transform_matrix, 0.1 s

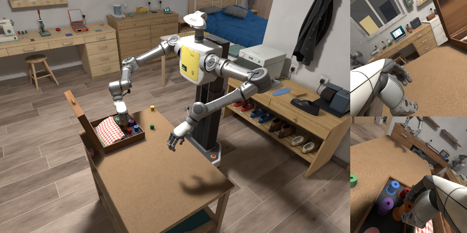R 677 56 109, 0 0 -100, 17 98 0, 22, tips 15 30 134, 25 68 136, 7 70 135, -11 63 131. L 564 498 193, 9 -6 -99, -99 -9 -9, 50, tips 13 -18 134, 25 -83 136, 7 -83 135, -11 -84 131. Base. Camera 1090 1250 1054, -46 -67 -59, -83 55 2
right matrix: -0.985 0.174 0.001 0.677 0.174 0.985 -0.004 0.056 -0.001 -0.004 -1.000 0.109; gripper: 0.022; thumb: 0.015 0.030 0.134; index: 0.025 0.068 0.136; middle: 0.007 0.070 0.135; ring: -0.011 0.063 0.131
left matrix: 0.087 -0.992 0.091 0.564 -0.994 -0.093 -0.063 0.498 0.071 -0.085 -0.994 0.193; gripper: 0.050; thumb: 0.013 -0.018 0.134; index: 0.025 -0.083 0.136; middle: 0.007 -0.083 0.135; ring: -0.011 -0.084 0.131
base: 0.000 0.000 0.000

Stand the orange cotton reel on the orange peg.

right matrix: -0.985 0.174 0.001 0.677 0.174 0.985 -0.004 0.056 -0.002 -0.003 -1.000 0.103; gripper: 0.007; thumb: 0.016 0.045 0.130; index: 0.024 0.059 0.133; middle: 0.006 0.065 0.134
left matrix: 0.087 -0.992 0.092 0.564 -0.994 -0.093 -0.063 0.498 0.071 -0.085 -0.994 0.193; index: 0.025 -0.083 0.135; middle: 0.007 -0.084 0.136
